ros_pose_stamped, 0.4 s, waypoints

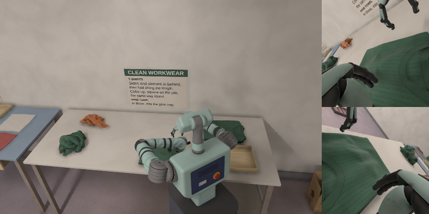R 562 -210 111, 0 0 -100, 35 94 0, 59, tips 12 3 104, 18 75 106, 3 75 106. L 406 -71 111, 0 0 -100, -98 -22 -1, 60, tips 13 -3 105, 18 -75 105, 4 -76 106. Base. Camera -792 624 1449, 74 -38 -55, -49 -87 -6
right_pose: {position: {x: 0.5624, y: -0.2098, z: 0.1110}, orientation: {x: -0.176, y: -0.984, z: -0.001, w: 0.000}}
right_gripper: {position: 0.0595}
right_thumb: {thumb_x: 0.0123, thumb_y: 0.0032, thumb_z: 0.1044}
right_index: {index_x: 0.0177, index_y: 0.0752, index_z: 0.1055}
right_middle: {middle_x: 0.0033, middle_y: 0.0753, middle_z: 0.1056}
left_pose: {position: {x: 0.4060, y: -0.0705, z: 0.1111}, orientation: {x: -0.781, y: 0.624, z: -0.001, w: 0.002}}
left_gripper: {position: 0.0598}
left_thumb: {thumb_x: 0.0128, thumb_y: -0.0031, thumb_z: 0.1047}
left_index: {index_x: 0.0176, index_y: -0.0753, index_z: 0.1055}
left_middle: {middle_x: 0.0036, middle_y: -0.0756, middle_z: 0.1055}
base: {forward: 0.0000, left: 0.0000, turn_left: 0.000}

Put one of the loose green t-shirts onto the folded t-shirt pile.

right_pose: {position: {x: 0.5635, y: -0.2091, z: 0.1105}, orientation: {x: -0.177, y: -0.984, z: 0.000, w: 0.000}}
right_gripper: {position: 0.0597}
right_thumb: {thumb_x: 0.0125, thumb_y: 0.0029, thumb_z: 0.1048}
right_index: {index_x: 0.0176, index_y: 0.0754, index_z: 0.1055}
right_middle: {middle_x: 0.0033, middle_y: 0.0755, middle_z: 0.1056}
left_pose: {position: {x: 0.4071, y: -0.0696, z: 0.1106}, orientation: {x: -0.781, y: 0.624, z: -0.002, w: 0.001}}
left_gripper: {position: 0.0597}
left_thumb: {thumb_x: 0.0130, thumb_y: -0.0034, thumb_z: 0.1046}
left_middle: {middle_x: 0.0036, middle_y: -0.0758, middle_z: 0.1055}
base: {forward: -0.0310, left: -0.0421, turn_left: 0.053}
